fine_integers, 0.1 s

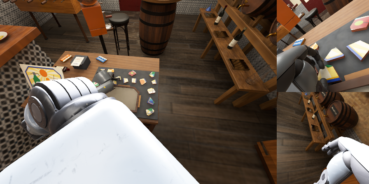R 559 -234 1346, 0 0 -100, 100 0 0, 96, tips 17 -13 122, 29 106 123, 6 107 125, -18 107 121. L 296 578 846, 2 2 -100, -56 -83 -2, 12, tips 17 -25 106, 25 -63 107, 6 -44 72, -13 -40 64. Base. Head 47 57. Camera 96 49 1513, 37 40 -84, 73 -68 0
55891,-23382,134593,-22211,-22208,-26,9600,1684,-1270,12193,2906,10596,12350,560,10699,12461,-1797,10679,12108,29625,57839,84648,-29804,9195,-143,1235,1718,-2465,10604,2550,-6334,10724,560,-4365,7204,-1315,-4023,6440,0,0,0,8236,10021

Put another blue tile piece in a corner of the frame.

56024,-23194,134581,-22214,-22212,1,9600,1682,-1267,12195,2905,10593,12350,560,10697,12462,-1797,10676,12109,29531,57827,85859,-29707,9285,-173,1455,1696,-2419,10775,2572,-6800,10918,560,-4365,7463,-1312,-4023,6697,27,2,4,8226,10018
